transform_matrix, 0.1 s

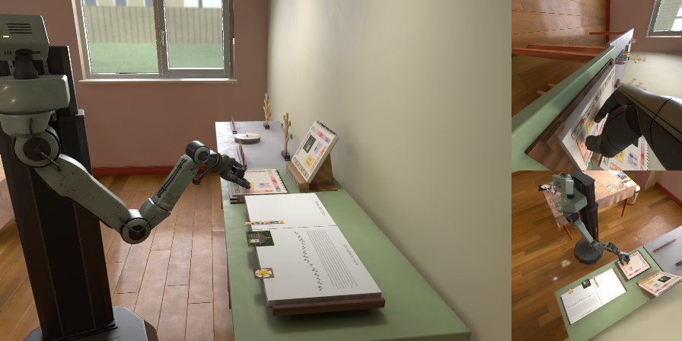R -8 687 1, 37 73 -58, -92 36 -14, 17, tips 20 32 149, 20 84 150, 8 52 89, -13 48 80. Base. Camera 1277 163 559, -86 38 -34, 40 92 1
matrix: -0.106 -0.924 0.367 -0.008 -0.583 0.357 0.730 0.687 -0.806 -0.136 -0.576 0.001; gripper: 0.017; thumb: 0.020 0.032 0.149; index: 0.020 0.084 0.150; middle: 0.008 0.052 0.089; ring: -0.013 0.048 0.080
base: 0.000 0.000 0.000

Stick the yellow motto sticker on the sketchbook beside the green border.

matrix: -0.105 -0.923 0.371 -0.008 -0.586 0.359 0.727 0.688 -0.804 -0.141 -0.578 -0.002; gripper: 0.016; index: 0.020 0.081 0.150
